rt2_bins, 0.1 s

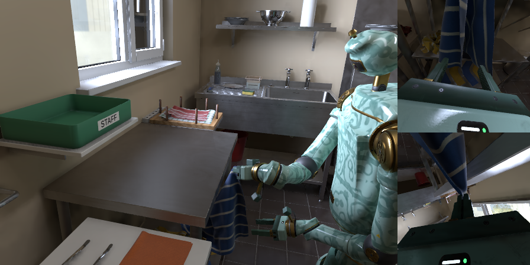R 497 -23 913, 66 -67 -35, 74 66 14, 2. L 400 -35 663, 96 -13 -26, -16 -98 -8, 70. Base. Camera 408 964 1413, 23 -91 -34, -97 -25 3

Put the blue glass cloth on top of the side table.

0 128 128 128 128 128 128 244 128 128 128 129 128 128 92 128 128 128
